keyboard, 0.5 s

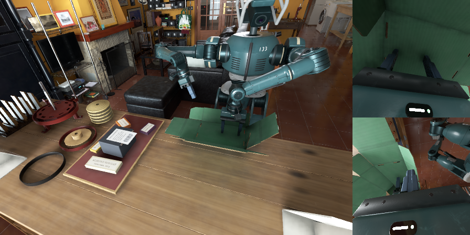R 65 470 833, 36 91 -21, 33 8 94, 0. L 232 578 648, -3 99 -9, -94 0 33, 66. Base. Camera 1450, -4 59 81, 100 6 0

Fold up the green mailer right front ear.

L> f15 w1
